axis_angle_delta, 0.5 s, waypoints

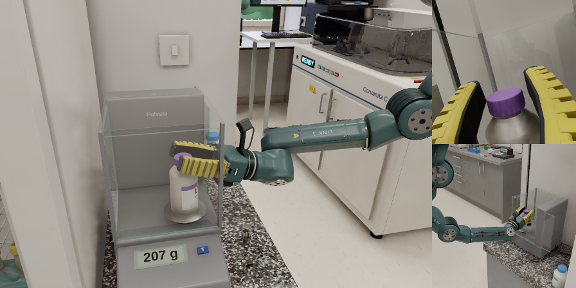R 497 -31 224, 95 11 29, 12 -99 0, 46. Camera 564 558 529, -21 -88 -43, -97 23 2

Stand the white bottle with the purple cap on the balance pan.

position: -3.8 -0.4 -0.1; rotation: -0.15 0.04 -0.99 0.5; gripper: 4.5
